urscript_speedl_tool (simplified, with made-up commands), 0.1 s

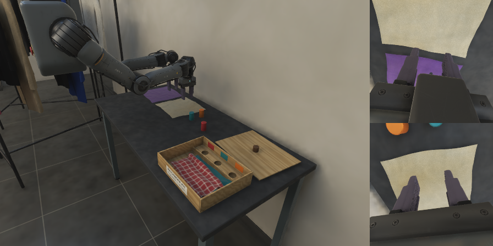R 17 528 1293, 0 100 0, -84 0 -54, 46. L -79 528 1445, 0 100 0, -85 0 -53, 44. Base. Camera 1402, 0 48 88, 100 -1 0

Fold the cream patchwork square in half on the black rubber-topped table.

right: speedl(in_tool([0.000, 0.000, 0.085, 0.00, 0.00, 0.00]), a=5)
right: rq_move(131)
left: speedl(in_tool([-0.002, 0.003, 0.083, 0.00, 0.00, 0.00]), a=5)
left: rq_move(135)
set_base([0.000, 0.000, 0.00])
